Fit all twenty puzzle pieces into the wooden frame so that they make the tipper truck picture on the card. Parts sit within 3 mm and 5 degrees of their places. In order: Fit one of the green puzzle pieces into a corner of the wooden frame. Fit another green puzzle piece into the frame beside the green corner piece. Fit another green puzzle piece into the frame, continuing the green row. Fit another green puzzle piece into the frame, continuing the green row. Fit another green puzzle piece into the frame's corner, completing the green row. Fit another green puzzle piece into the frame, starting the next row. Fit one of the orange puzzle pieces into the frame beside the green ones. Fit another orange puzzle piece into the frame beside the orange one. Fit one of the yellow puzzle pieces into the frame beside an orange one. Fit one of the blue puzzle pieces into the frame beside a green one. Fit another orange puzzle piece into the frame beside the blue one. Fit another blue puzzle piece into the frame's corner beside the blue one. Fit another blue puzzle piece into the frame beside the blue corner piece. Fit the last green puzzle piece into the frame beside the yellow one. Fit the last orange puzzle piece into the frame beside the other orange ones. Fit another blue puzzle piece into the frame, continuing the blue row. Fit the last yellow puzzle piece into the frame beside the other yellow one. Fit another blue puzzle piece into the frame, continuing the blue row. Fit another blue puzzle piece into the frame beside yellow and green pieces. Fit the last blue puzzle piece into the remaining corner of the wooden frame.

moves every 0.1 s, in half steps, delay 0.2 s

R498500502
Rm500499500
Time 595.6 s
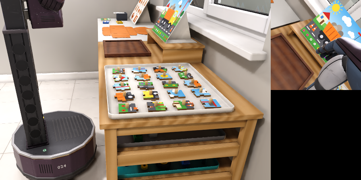C525 R467522600500600500592500540081t513490603i518589604m503590605r489590602l476588586e452462524

Ri498500500m500484499r500491501l500498501
Ri496500500m500463488r500464495l502480506
Ri496500500m501453468r502446473l505455497
Ri497500500m502465463r502457456l506449473
Rl503468461
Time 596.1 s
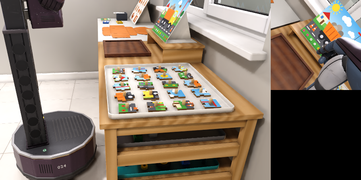C525 R467522600500600500592500540073t513490603i515589604m503562599r489565601l477575591e452462524

Rm501496489l502490471
Rm500499494l500500486
Rr500500496
Rm500500497r500501497l500501498 B499498505
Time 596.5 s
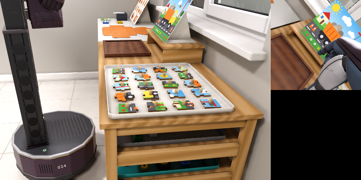C525 R467522600500600500592500540061t513489603i513589604m505536566r491533559l482533554e452462524

Rr500501497l500500499 B496491518
B493483536
B490476551
B488471561
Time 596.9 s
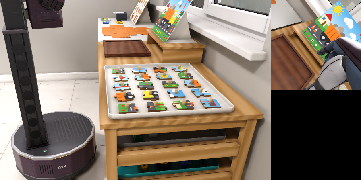C525 R465522601500600500590500543061t513489603i513589604m505536563r491534556l482533551e452462524

B487468567
B488468566
B489471560
B491477548
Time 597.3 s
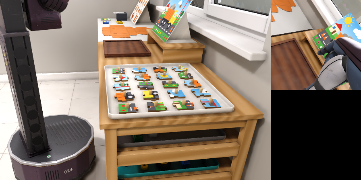C525 R458522603500600500581500558061t513489603i513589604m505536563r491534556l482533550e459462526

B493484534
B497493515
hold
hold
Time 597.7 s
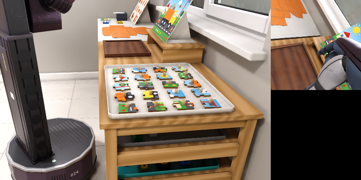C525 R454522604500600500573500568061t513489603i513589604m505536563r491534556l482533550e465462528

hold
hold
hold
hold
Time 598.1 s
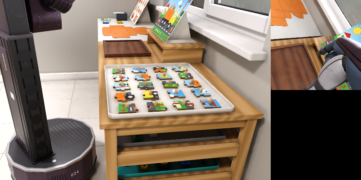C525 R454522605500600500573500568061t513489603i513589604m505536563r491534556l482533550e465462528

hold
R500510502500490500500t500508501i500492501
R502522502500478500500t500511497i500489497
R504538502500466500500t500512494i500486490
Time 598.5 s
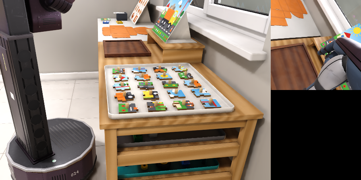C525 R454522605500600500573500568060t513490603i513588604m505536563r491534556l482533550e465462528

R504552504500456500500t500512488i500488487
R506564506500446500500t500512489i500490490
R508574506500440500500t501512493i501490496e555562491
R508584506500436500500t501510497i501490499e555568493
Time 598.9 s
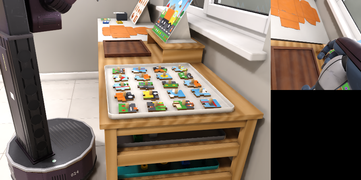C525 R455531605500600500553500585034t513506596i513570594m505536563r491534556l482533550e472468527

R506588506500436500500i501495500e550570497
R506596506500438500500t500503499i500495500e548574503
R508602506500440500500i500497500e541574511
R508604504500446500500e535570514
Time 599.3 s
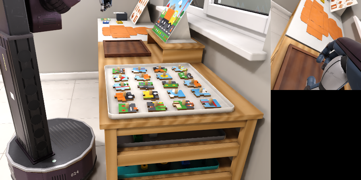C525 R456548606500600500511500599018t514518591i514560592m505536563r491534556l482533550e483481526

R506598504502454500500t500503500e529570516
R502584502502466500500t500502500e525572514
R500570502500478500500t501504499i501495498m500500499r500500499l501500499e519560511
R500552502500488500500t501502500i500499500m500501500r501500500l501500500
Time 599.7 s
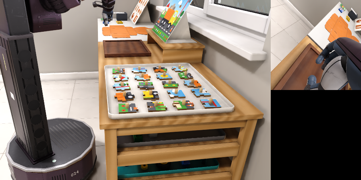C525 R458568607500600500476500597015t514519590i514557592m505536562r491534556l482533550e490495530

R498538502500494498500t501504499i501496499m500500499r500500499l501500499
R498520500t500500501i500502501m500500501r500500501l500501500
hold
R498498500500500500500
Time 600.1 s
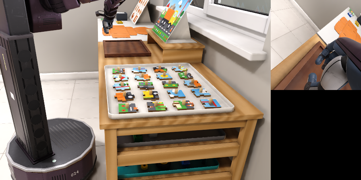C525 R458578608500600500468500595010t515523590i515554591m505537562r492534555l482533550e492505532

R498498500
Rl500499500
hold
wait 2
R496498502
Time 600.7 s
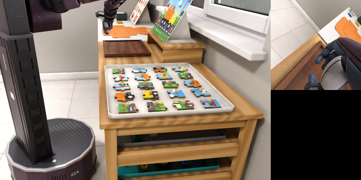C525 R458579607500600500468500595012t514522591i515557592m505537563r492534556l482533550e493506532

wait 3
R498512496
R499526492
R499544488
R497554486
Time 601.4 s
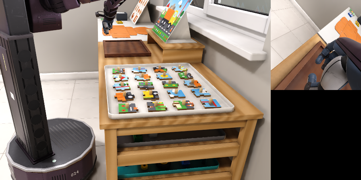C525 R458579607500600500468500595012t514522591i515557592m505537563r492534556l482532550e493506532

R497558490
R498550494
R498538498
R498528500
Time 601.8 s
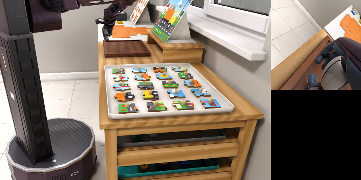C525 R458589605500600500468500595012t514522591i515557592m505537563r492534556l482532550e494514532

R498516500
hold
hold
hold
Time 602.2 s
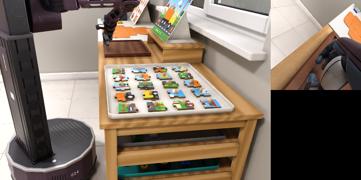C525 R458596605500600500468500595012t514522591i515557592m505537563r492534556l482532550e495520532

R494500502
R490500501500500502500
R488500501
R486500501
R486500499
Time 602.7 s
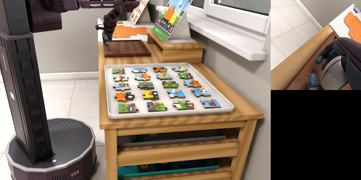C525 R457596605500600500468500595012t514522591i515557592m505537563r492534556l482532550e495520532

R486500499
R486500499
R484500499
R486500497
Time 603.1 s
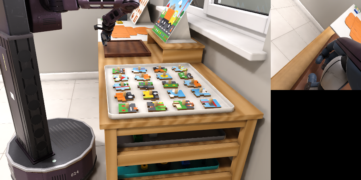C525 R455596604499600500468500595012t514522591i515557592m505537563r492534556l482532550e495521532

R486498497
R486498499
R486500499
R486500499
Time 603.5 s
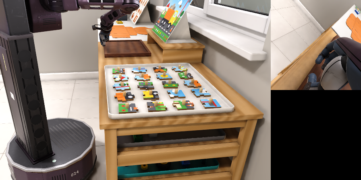C525 R453596604499600500468500595012t514522591i515557592m505537563r492534556l482532550e495523533

R486500497
R486500497
R486500497
R486498499
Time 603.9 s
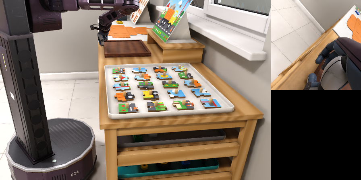C525 R450596604499600500468500595012t514522591i515557592m505537563r492534556l482532550e495524533

R486498499
R486500499
R488500499
R494500500
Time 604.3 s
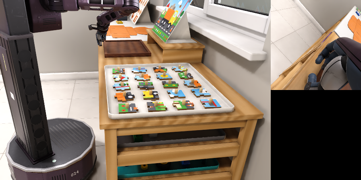C525 R448596603499600500468500595012t514522591i515557592m505537563r492534556l482532550e495525534

hold
hold
hold
R502496500
R506490500
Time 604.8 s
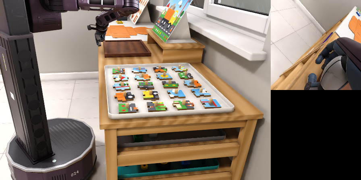C525 R446596603499600500468500595012t514522591i515557592m505537563r492534556l482532550e495526534

R504476502
R502462498e500460494
R511450481
R527448456500502500500
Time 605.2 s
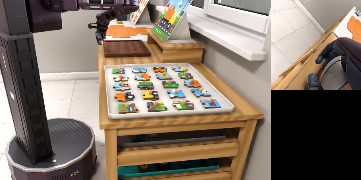C525 R447593603499600500468500595012t514522591i515557592m505537563r492534556l482532550e495524533

R547462429500506498500
R556480409500506498500
R558492399500506500500e475516352
R555498395498508500500e460544341
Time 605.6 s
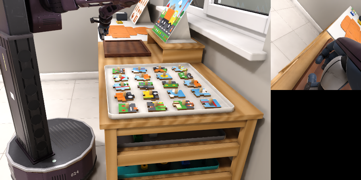C525 R455584593500600500470500595012t514522591i515557592m505537563r492534556l482532550e495515521

R551502391498508500500
R549502389498508500500
R545500389498510500500
R539500386498510500500e397538377
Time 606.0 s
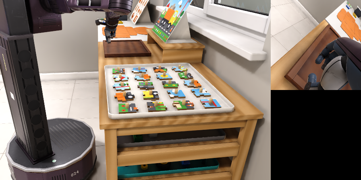C525 R466584572500600501475499597012t514522591i515557592m505537563r492534556l482532550e487521490

R535500386498510500500
R531502384498510500500
R527504381498512500500
R523502381496512500500e382532438
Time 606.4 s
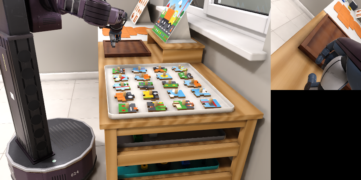C525 R474583549500600501482499598012t514522591i515557592m505537563r492534556l482532550e468528465

R517504385496512500500e391526455
R515508393498512500500e406520470
R510516406498510500500e425512481
R507522424496508500500e445508489
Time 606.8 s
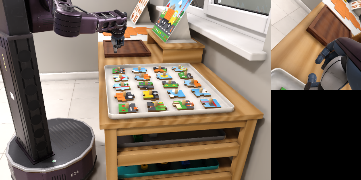C525 R478584526500600501490499600012t514522591i515557592m505537563r492534556l482532550e444535452

R503528450496506500500
R502528472
R501518488
R500506496
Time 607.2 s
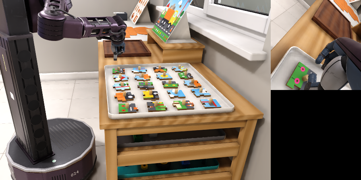C525 R480589512500600501496499600012t514522591i515557592m505537563r492534556l482532550e432537449

hold
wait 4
R502500504
hold
R502500504
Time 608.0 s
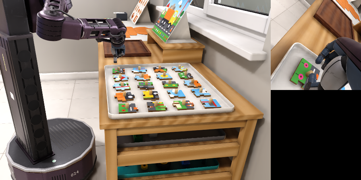C525 R480590511500600500496500600012t514522591i515557592m505537563r492534556l482532550e431537449

hold
hold
R515522515
R526542526
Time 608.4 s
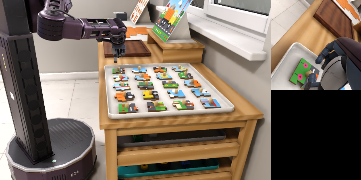C525 R480590511500600500496500600012t514522591i515557592m505537563r492534556l482532550e431537449

R525542524
R509528511t500501500i500499500
R500524502500500500500t500504499i500497499m500500499r500500499l500500499
R498526502t500505500i500495500l501500500e502512502
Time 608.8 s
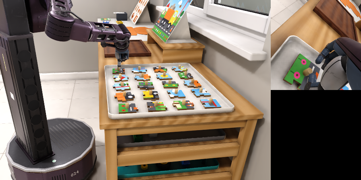C525 R484597514500600500496500600012t514522591i515557592m505537563r492534556l482532550e438538451

R500522502i500495500
R500512502i500496500l500500501
Ri500495500m500500501
Rt500502500i500495500
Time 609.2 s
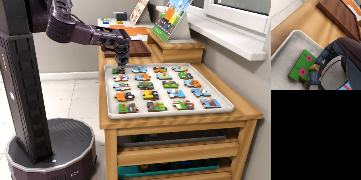C525 R484602514500600500496500600005t514526591i515552592m505536562r492534555l483532550e439540451

R500500502t500502500i500495500
Rt500500499i500499499
Rt501502498i501497498m500500498r500500498l501501498
R500490502m500500497
R498472502t501505498i501496498r500500497l501500498
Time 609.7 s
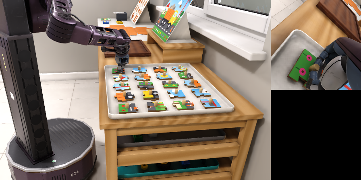C525 R484602514500600500496500600003t514527591i515548592m505536562r492534555l482532550e439540451

R498446504m500500497l500500498
R499424508m500500497r500500498l500500498
R496418532i500496499r500500498l500500498e508488501
R490430569i500496498m500500497r500500498l500500498e536488508
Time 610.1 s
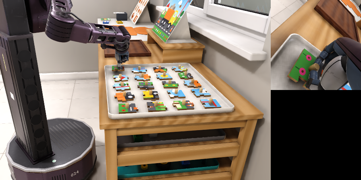C525 R484597514500600500496500600002t515528590i516548591m505536559r492534552l482533548e438538451

R486448599r500500498e565482518
R481464615e584480529
R479474619m500501499r500501499l500501499
R478482621502498500500
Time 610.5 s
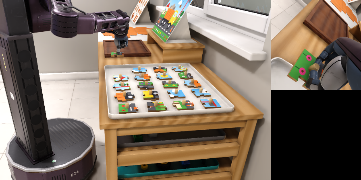C525 R482582526500600500496500600002t515528590i515547591m505536556r492534550l482533545e444535452

R478488621
R476492623
R476496623r500501499
R474498621
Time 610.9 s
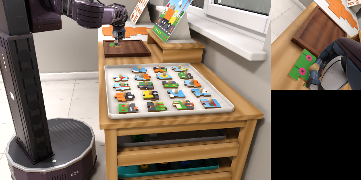C525 R478578549500600500495500600002t515528590i515547591m505537555r492535549l482534545e465529463

R474500621500498500500e586462628
R472500621e572466637
R470500620e557472638
R469500618502500500500e539482639
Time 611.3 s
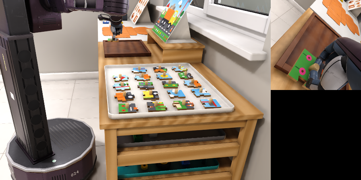C525 R473578573499600499494501600002t515528590i515547591m505537555r492535548l482534544e485521486

R466500620
R467502618502498498500
R465500618502498498500
R461500616
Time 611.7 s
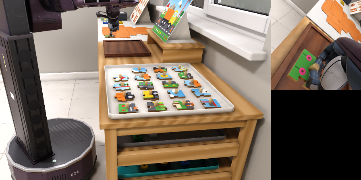C525 R467578597499600499493501600002t515528590i515547591m505537555r492535548l482534544e494516515

R455500611502498500500e483502619
R451500607e475496611
R452500593502498498500
R453498575502498498500
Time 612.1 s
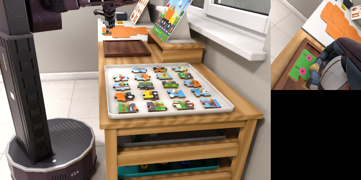C525 R458578620499600499492500600002t515528590i515547591m505537555r492535548l482534544e493517541

R461500552
R468504532
R481506517
R492504507
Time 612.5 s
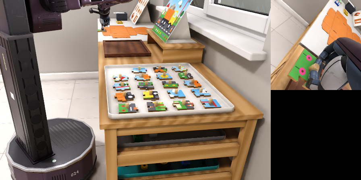C525 R449578636499600500490500600002t515528590i515547591m505537555r492535548l482534544e487517558

hold
hold
hold
hold
